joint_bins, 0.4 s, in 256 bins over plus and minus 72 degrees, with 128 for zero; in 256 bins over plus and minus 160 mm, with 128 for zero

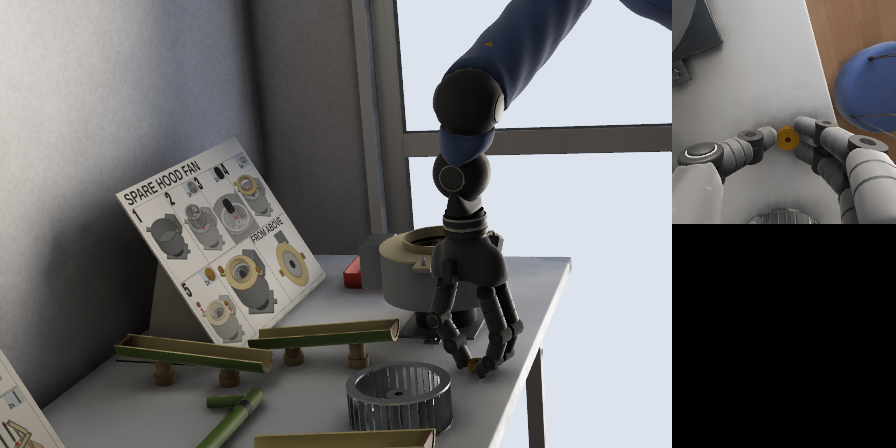R joints 116 30 -118 125 -67 10 14, 611 -107 822, 0 -1 -100, -98 22 0, 17, tips 0 -19 176, 15 19 178, -15 21 177. Torso joints 540. Base. Camera 38 1237 1412, 48 -84 -26, -87 -48 -9

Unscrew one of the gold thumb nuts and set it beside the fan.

128 128 128 128 128 128 128 66 128 121 128 128 132 128 128 132 128 128 128 128 128
